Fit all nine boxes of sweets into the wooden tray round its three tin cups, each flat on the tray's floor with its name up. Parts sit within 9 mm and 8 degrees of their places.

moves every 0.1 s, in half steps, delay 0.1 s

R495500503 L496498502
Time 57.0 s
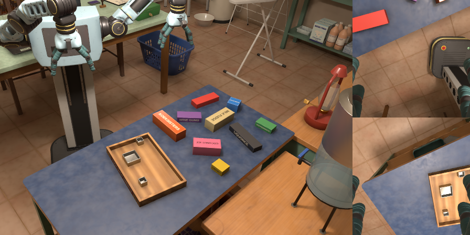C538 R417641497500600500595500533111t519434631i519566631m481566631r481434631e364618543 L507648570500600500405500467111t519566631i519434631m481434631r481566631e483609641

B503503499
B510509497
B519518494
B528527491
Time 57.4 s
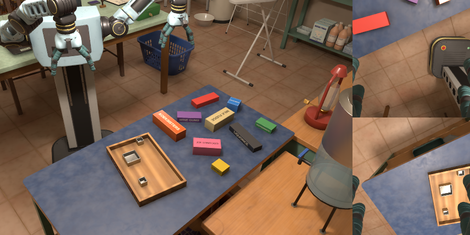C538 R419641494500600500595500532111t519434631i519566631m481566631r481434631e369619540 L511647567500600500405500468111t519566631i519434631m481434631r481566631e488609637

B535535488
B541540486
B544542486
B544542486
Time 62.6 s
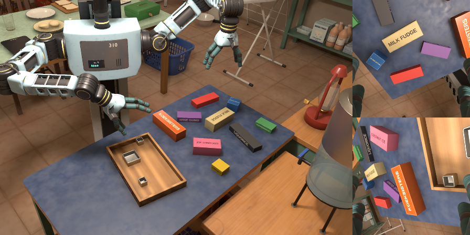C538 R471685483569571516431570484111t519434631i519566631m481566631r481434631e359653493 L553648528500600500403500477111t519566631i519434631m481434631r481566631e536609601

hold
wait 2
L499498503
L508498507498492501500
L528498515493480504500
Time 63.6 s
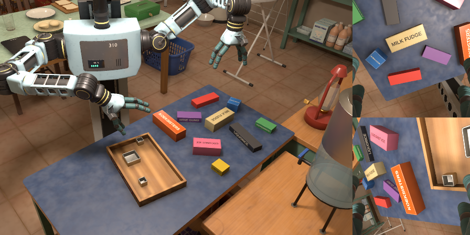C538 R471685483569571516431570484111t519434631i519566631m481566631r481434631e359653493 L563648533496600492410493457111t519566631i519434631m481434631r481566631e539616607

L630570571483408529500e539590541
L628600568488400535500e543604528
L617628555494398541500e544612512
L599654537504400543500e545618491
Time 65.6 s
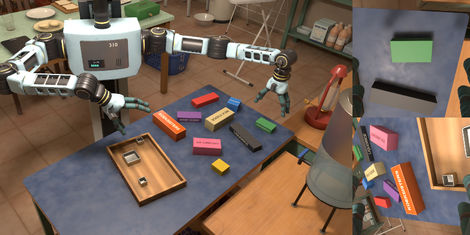C538 R471685483569571516431570484111t519434631i519566631m481566631r481434631e359653493 L613695527500600500572500431111t519566631i519434631m481434631r481566631e554654574

Le498450505
hold
L499498507500498500500
Rt500509500i500491500m500491500r500509500 L499506507t500495500i500505500m500505500r500495500
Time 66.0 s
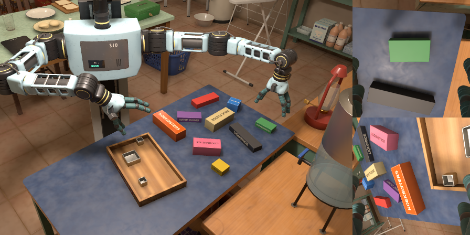C538 R471685483569571516431570484111t519434631i519566631m481566631r481434631e359653493 L613694526500600500572500431111t519566631i519434631m481434631r481566631e554648575

Rt500512500i500488500m500488500r500512500 L496526506500498500500
Rt500511500i500489500m500489500r500511500 L495544507t500495500i500505500m500505500r500495500
Rt500511499i500490499m500490499r500510499 L495556507500498500500t500495501i500508502m500508502r500492502
Rt500511500i500489500m500489500r500511500 L495552507t500499500i500501500m500501500r500499500
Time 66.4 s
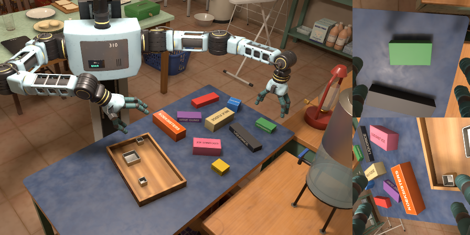C538 R471685483569571516431570484091t519446631i519554632m481554632r481446632e359653493 L613699527500600500573500431104t519560631i519439631m481439631r481561631e554649577

Rt500511500i500489500m500489500r500511500 L496534506
Rt500512500i500488500m500488500r500512500
Rt500512500i500489500m500489500r500511500
Rt500511500i500489500m500489500r500511500
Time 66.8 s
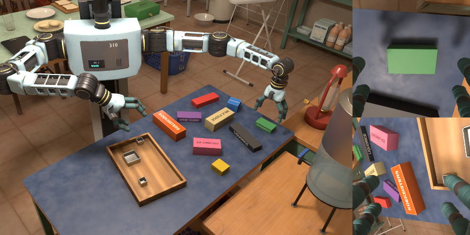C538 R471685483569571516431570484064t519461631i519541631m481541631r481459631e359653493 L613705528500600500573500432103t519560631i519440631m481440631r481560631e555651578

Rt500505500i500490500m500490500r500510500 L496498502
Rt500503500i500495500m500495500r500505500
Rt500503499i500497499m500497499r500503499
Rt500502500i500498500m500498500r500502500 L496508502
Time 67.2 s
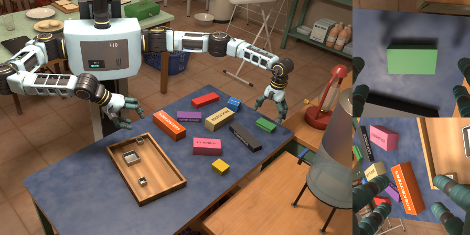C538 R471685483569571516431570484047t519469631i519532631m481532631r481468631e359653493 L613705528500600500573500432103t519560631i519440631m481440631r481560631e555651578

Rt500504500i500492499m500492499r500508499 L495526498
Rt500499500i500499500m500499500r500501500 L494550496
Rt500499500 L494572496
L495578498
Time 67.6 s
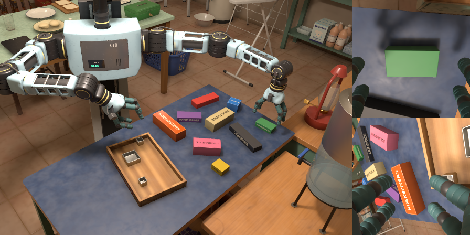C538 R471685483569571516431570484040t519471631i519528631m481528631r481472631e359653493 L612710527500600500573500432103t519560631i519440631m481440631r481560631e555653578

L496568500
L496548500
hold
L496508502
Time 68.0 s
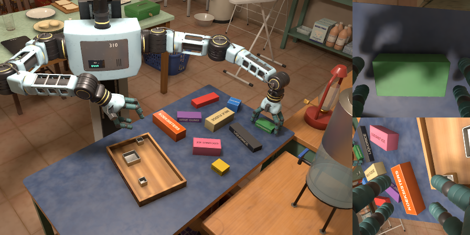C538 R471685483568571516431570484043t519470631i519530631m481530631r481470631e359653493 L612721527500600500573500432103t519560631i519440631m481440631r481560631e555656577

hold
hold
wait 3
L495496503
hold
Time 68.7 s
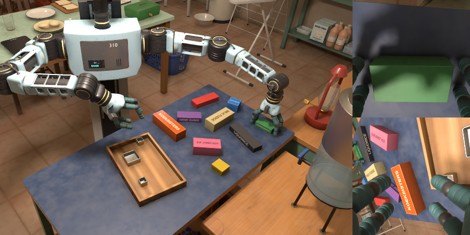C538 R471685483569571516431570484043t519470631i519530631m481530631r481470631e359653493 L612722527500600500573500432103t519560631i519440631m481440631r481560631e555656577

L495496503
hold
hold
Lt500497500i500503500m500503500r500497500
Lt500488500i500511500m500511500r500489500
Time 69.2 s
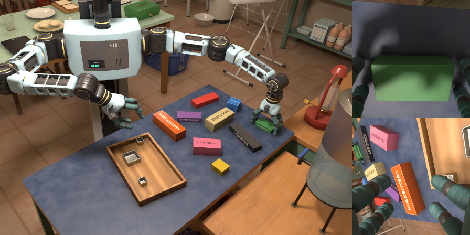C538 R471685483569571516431570484043t519470631i519530631m481530631r481470631e359653493 L612722527500600500573500432102t519559631i519440631m481440631r481560631e555656577

Li500511500m500511500r500489500
Lt500489500i500511500m500511500r500489500
Lt500499500i500502500m500502500r500498500
Lt500494500i500509500m500509500r500492500
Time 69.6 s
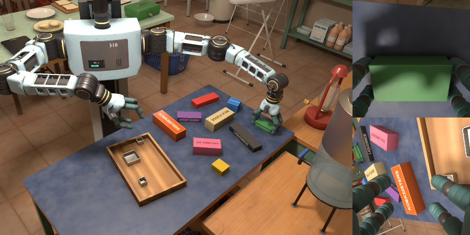C538 R471685483569571516431570484043t519470631i519530631m481530631r481470631e359653493 L612722527500600500573500432078t519547631i519452631m481453631r481548631e555656577

Lt500489500i500517500m500516500r500484500
Lt500485500i500521500m500521500r500479500
L496496502
L496482502
L496462502i500520499
L492432502
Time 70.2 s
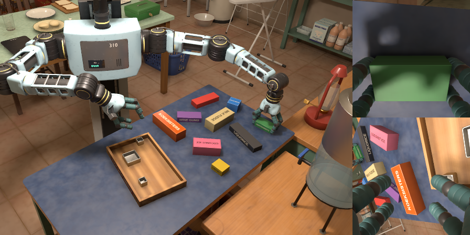C538 R471685483568571516431570484043t519470631i519530631m481530631r481470631e359653493 L612720527500600500573500432075t519545631i519453632m481454632r481546632e555655578

L483406497499502503500m500520499
L452398488497504508500
L414408476497508513500
L382432465495512516500
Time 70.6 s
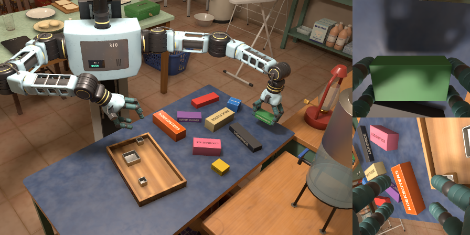C538 R471685483569571516431570484043t519470631i519530631m481530631r481470631e359653493 L605705525497600499572501430075t519545631i519453632m481454632r481546632e555652582

L361456460495516521500
L351476456494518523500
L345484455493520526500
L345490455490522530500
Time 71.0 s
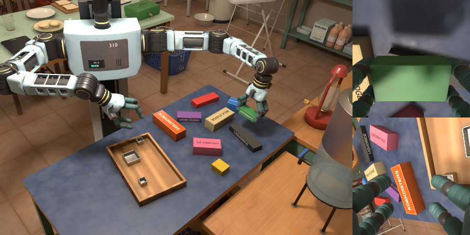C538 R471685483568571516431570484043t519470631i519530631m481530631r481470631e359653493 L582700517486599496564506424075t519545631i519453632m481454632r481546632e555652588

L345490455488522530500e497496499
L345490455487522531500e499494494
L345490455485522532500e499494489
L344490453485522532500
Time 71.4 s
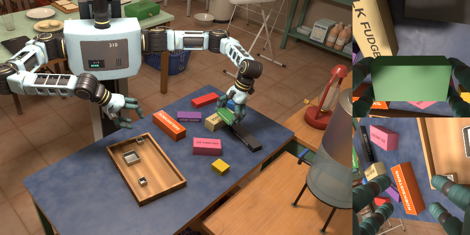C538 R471685483568571516431570484043t519470631i519530631m481530631r481470631e359653493 L557698509470595492553510416075t519545631i519453632m481454632r481546632e555652588

L344490453483522533500
L345490455482522531500
L345490455482522531500
L345492455481520530500
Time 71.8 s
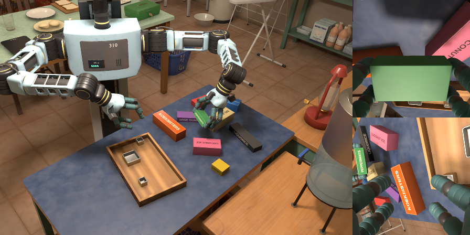C538 R471685483568571516431570484043t519470631i519530631m481530631r481470631e359653493 L532697501453588489540509409075t519545631i519453632m481454632r481546632e555651584

L344490453481518530500
L343490454480516528500e493492450
L343490455481514525500
L351490456484512521500
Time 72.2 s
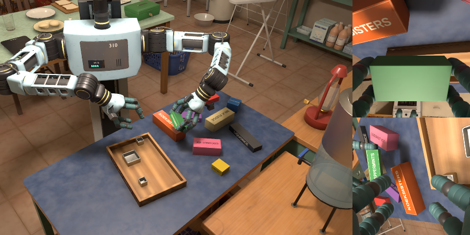C538 R471685483568571516431570484043t519470631i519530631m481530631r481470631e359653493 L507695493440578485529505404075t519545631i519453632m481454632r481546632e554650576

L359492459487510518500
L382494465489508514500
L406494473490506512500
L438496484
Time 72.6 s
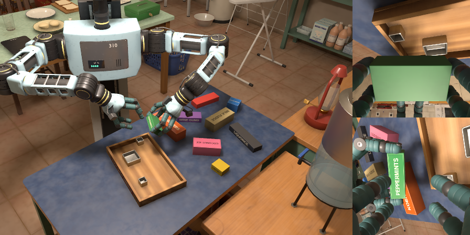C538 R471685483569571516431570484043t519470631i519530631m481530631r481470631e359653493 L487694486433572484524501403075t519545631i519453631m481454632r481546632e552650566

hold
L486498498499500503500
L494498501
hold
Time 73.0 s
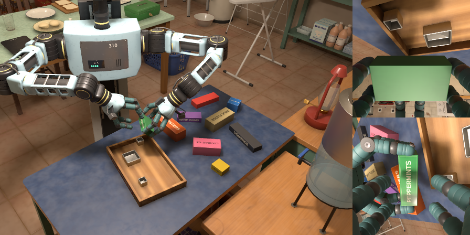C538 R471685483569571516431570484043t519470631i519530631m481530631r481470631e359653493 L482694485431571484523500403075t519545631i519453631m481454632r481546632e551650564

hold
B501498502
B505489512
B511475527
B517462541
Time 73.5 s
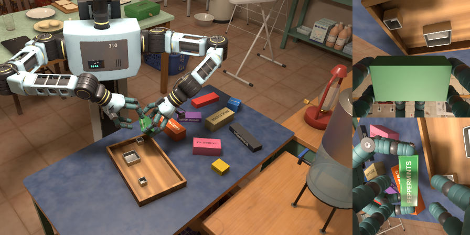C538 R472685483568571518431570482043t519470631i519530631m481530631r481470631e358653487 L483694485431570482526500403075t519545631i519453631m481454632r481546632e548650566

B521454550
B523451554
B522453552
B519460544
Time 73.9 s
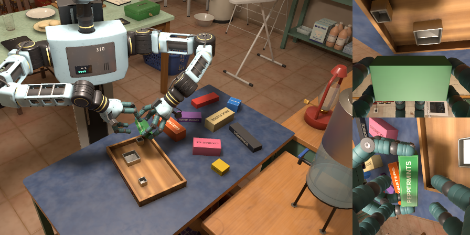C538 R469685475565571528435571472043t519470631i519530631m481530631r481470631e358653463 L480694480435571472540500408075t519545631i519453631m481454632r481546632e533650571

B513471532
B507485517
hold
hold
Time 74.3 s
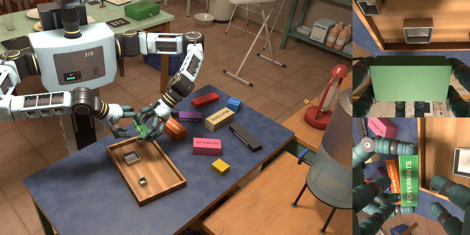C538 R469685472562571534438571467043t519470631i519530631m481530631r481470631e359653453 L480694477438571467548500412075t519545631i519453631m481454632r481546632e527650572

R503498505500500500500
hold
hold
hold
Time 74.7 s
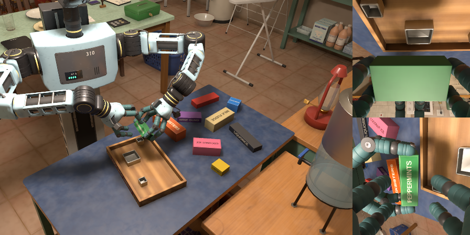C538 R470685473562571533437571467043t519470631i519530631m481530631r481470631e359653454 L481694478438571467547500412075t519545631i519453631m481454632r481546632e527650572

hold
hold
R508508507
R518516509502500499500
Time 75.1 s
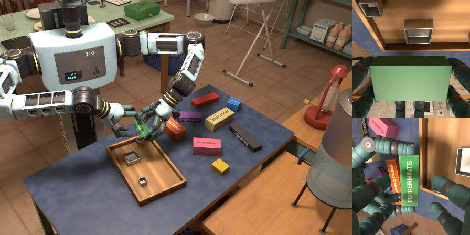C538 R470685473562571533438571467043t519470631i519530631m481530631r481470631e360653453 L481694478438571467547500412075t519545631i519453631m481454632r481546632e527650572

R528528515
R531532518501500497500
R529530517501500497500
R523524515
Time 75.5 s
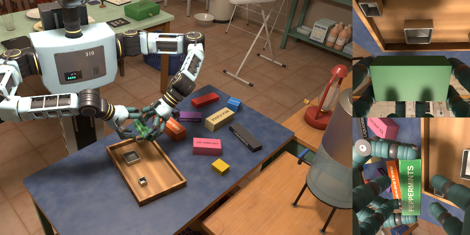C538 R475689475563570534438571467043t519470631i519530631m481530631r481470631e364656454 L481694478438571467547500412075t519545631i519453631m481454632r481546632e527650572

R512514510
hold
R499502503
hold
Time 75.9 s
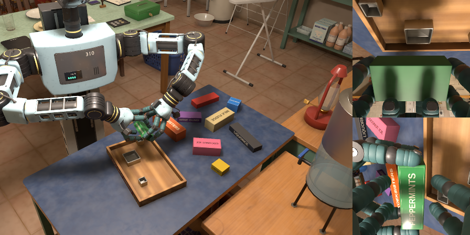C538 R477692476563570534438572467043t519470631i519530631m481530631r481470631e366657454 L481694478438571467547500412075t519545631i519453631m481454632r481546632e527650572

hold
hold
Rt500512500i500488500m500488500r500512500
hold
Rt500511500i500488500m500488500r500512500
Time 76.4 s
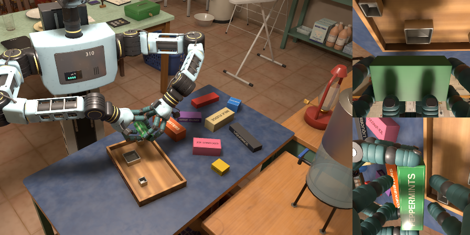C538 R477692476563570534438572467027t519479631i519522631m481522631r481478631e366657454 L481694478438571467547500412075t519545631i519453631m481454632r481546632e527650572

Rt500504499i500494499m500494499r500506499
Rt500507497i500488496m500488496r500511496
Rt500512495i500481492m500481492r500518492
Rm500481492
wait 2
Lt500494500i500510500m500510500r500491500
L502494504t500499500i500501500m500501500r500499500
L513482509t500502500i500498500m500498500r500502500
R496500497 L526468516t500504500i500496500m500496500r500504500
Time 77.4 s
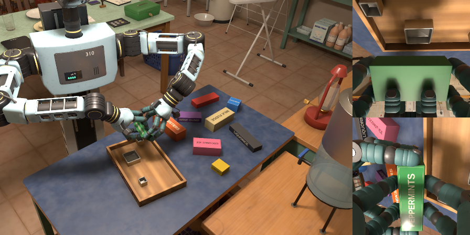C538 R478692477563570534438572467020t519482630i519518631m481518631r481482630e366657454 L481693478438571467547500412078t519547631i519452631m481452631r481547632e527650572

R494504483496500509500 L538462528497504495500t500511500i500490500m500490500r500510500
R493510468487500518500 L543466537496512487500t500514500i500487500m500487500r500514500
R494516452477498534500 L546484546490526471500t500509500i500491500m500491500r500509500
R494522438468498547500 L545500554486540458500r500504499
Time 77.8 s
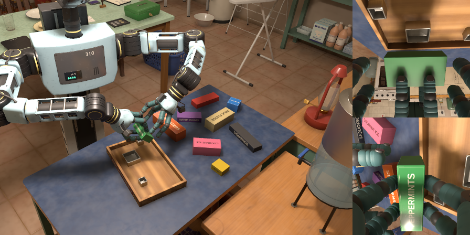C538 R477693473559575531434566465020t519482630i519519631m481519631r481482630e369654455 L487688483440573467544496410101t519559631i519441631m481442632r481558632e527649578

R494526429459498561500 L540514558482554446500
R494530425453498566500 L539524559483566439500i500501500
R493532428453498566500 L536528558486576436500
R493534432458498559500 L533530557490582436500
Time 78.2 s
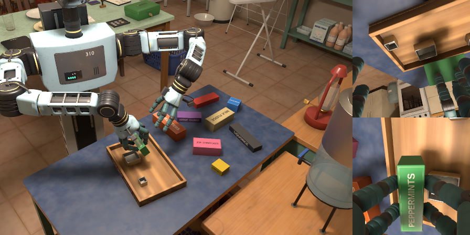C538 R476699461530595514418532452020t519482630i519519631m481519631r481482630e385646461 L495691492455586476511478403104t519560631i519440631m481440632r481560631e527649582

R493534445469500545500 L531530558495586437500
R494534461478500531500 L531532558499586440500e498490505
R493526477 L533532557504584446500
L534534559510580453500
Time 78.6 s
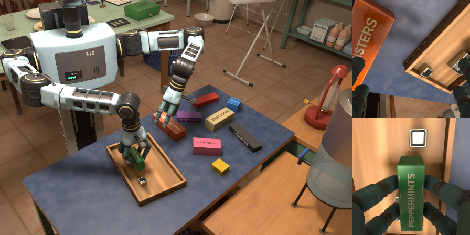C538 R475705452505600497414503449020t519482630i519519631m481519631r481482630e397647469 L501697502479597489457481412104t519560631i519440631m481440632r481560631e527648583

R496504497 L532530555512566461500
L526526547511552472500
L516516532507532483500
hold
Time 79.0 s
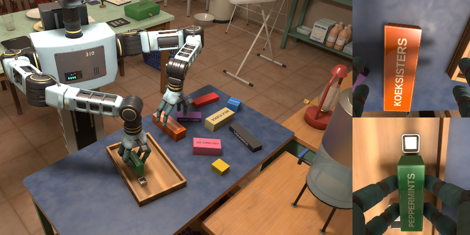C538 R474706451503600496414500449020t519482630i519519631m481519631r481482630e397647469 L507702511497600499426497433104t519560631i519440631m481440632r481560631e526649586

L501502506
hold
hold
hold
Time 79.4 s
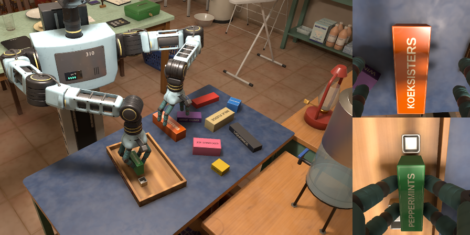C538 R474706451503600495414500449020t519482630i519519631m481519631r481482630e397647469 L508703512500600500423500436104t519560631i519440631m481440632r481560631e526649586

hold
L498500501
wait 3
R498506501
R497512499
R497516499497500499500
R496516502
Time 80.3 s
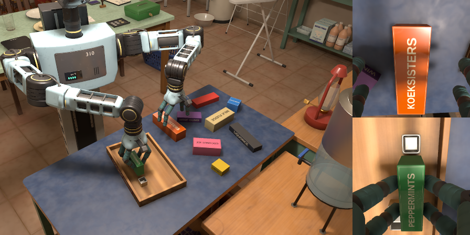C538 R474708451503600495414500449020t519482630i519519631m481519631r481482630e398648469 L508703512500600500423500436104t519560631i519440631m481440632r481560631e526649586

R494512505
R491506509500500500500
R492506506503500501500
R496508502506498504500
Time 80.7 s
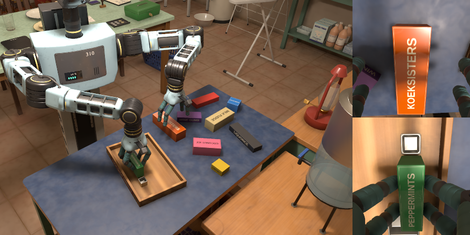C538 R474710451503600494414500449020t519482630i519519631m481519631r481482630e397648468 L508703512500600500423500436104t519560631i519440631m481440632r481560631e526649586

R499516498509498504500
R501522497509500504500
R501524497
R499522498
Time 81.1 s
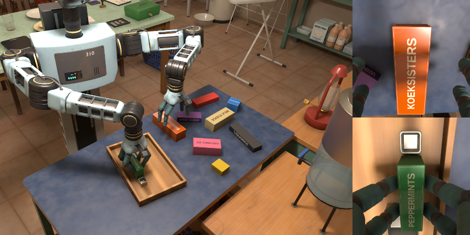C538 R474713451501600499415500448020t519482630i519519631m481519631r481482630e400652470 L508703512500600500423500436104t519560631i519440631m481440632r481560631e526649586

R497514499
R497506499500500500500
hold
hold
